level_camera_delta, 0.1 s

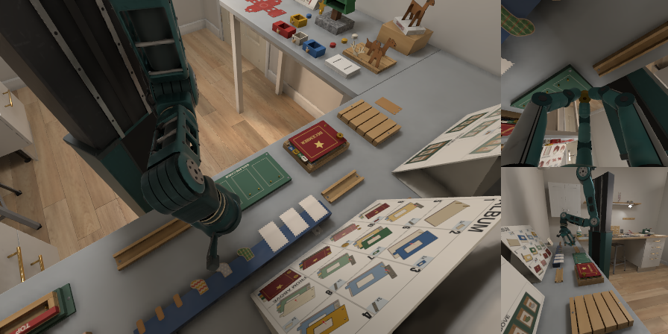R -89 510 237, -19 88 43, -83 -37 40, 14, tips 0 -15 152, 14 8 152, -13 8 152. Base. Camera 607, -1 82 57, 100 1 0

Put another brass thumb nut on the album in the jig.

R538495527506469490486t500507497i490493495m510495495 B500500500
